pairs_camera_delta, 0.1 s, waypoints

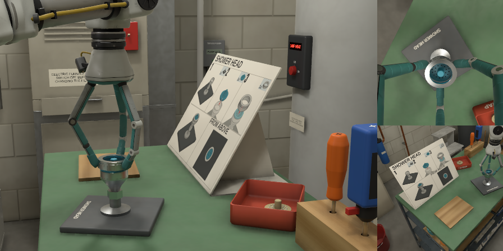R -138 63 917, 0 98 21, 95 -7 31, 52, tips 0 -31 198, 28 17 199, -29 17 199. Camera 1212, 0 -98 -22

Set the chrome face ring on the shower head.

position x=+1 y=+4 z=+1 rotation rx=-0.1 ry=+0.1 rz=-0.1 grip=-14 thumb thumb_x=+0 thumb_y=+23 thumb_z=-6 index index_x=-31 index_y=-19 index_z=-11 middle middle_x=+32 middle_y=-20 middle_z=-12
